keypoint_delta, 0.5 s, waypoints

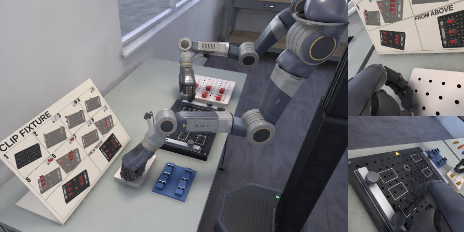R 85 656 1066, 1 100 0, 9 0 -100, 33, tips 15 23 124, 24 70 125, 6 71 125, -10 40 66, -22 39 60. L -127 692 599, 1 100 0, 91 -1 40, 18, tips 16 -31 124, 24 -64 125, 6 -63 125, -10 -41 62, -21 -40 56. Base. Camera 709, 1 59 81, 100 -1 0

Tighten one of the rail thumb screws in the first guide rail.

R500500500500500504501500495t500500500i500500500m500500500r500500500l500500500 L508435515485501495513500504t502479493i498510497m500511496r500499495l500499496 B500500500
